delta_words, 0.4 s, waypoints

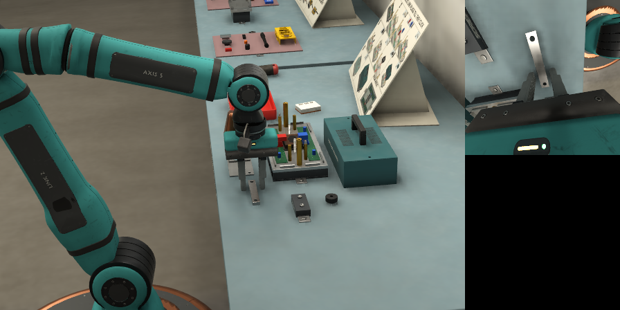R 2 769 1450, 0 100 0, -100 0 -7, 30. Base. Camera 782, -2 43 90, 100 5 0

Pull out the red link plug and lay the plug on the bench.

R right 4 up 44 away 9 B500500500
